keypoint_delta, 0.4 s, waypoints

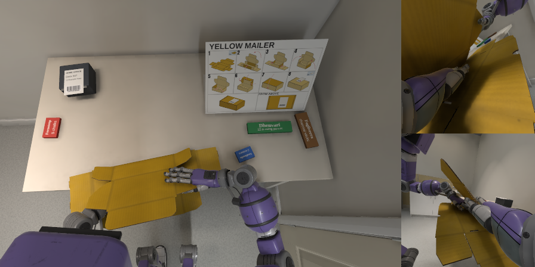R -30 892 78, -48 82 -32, -86 -36 35, 38, tips 61 100 76, 35 149 88, 6 157 97, -18 145 97. L -262 966 79, 25 93 25, -60 35 -72, 28, tips 55 -104 74, 25 -142 99, 3 -153 103, -19 -144 99. Base. Camera 1721, 1 95 32, 100 -1 0

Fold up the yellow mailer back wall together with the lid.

R484522503511494485533515475t491505498i494490514m496495504r500499501 L506510506498498493484513474t500500500i502501502m505507508r503506506 B500500500
